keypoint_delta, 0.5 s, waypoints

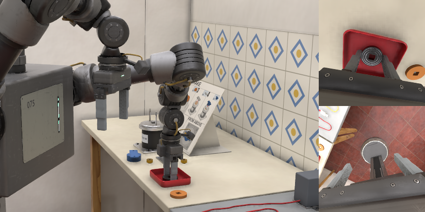R -106 286 1191, 0 100 0, -34 0 -94, 110. L 45 604 1691, 0 100 0, 36 0 -93, 52. Camera 621, 0 21 98, 100 -1 0

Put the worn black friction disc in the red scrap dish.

R500500500 L500500500504500489496501511
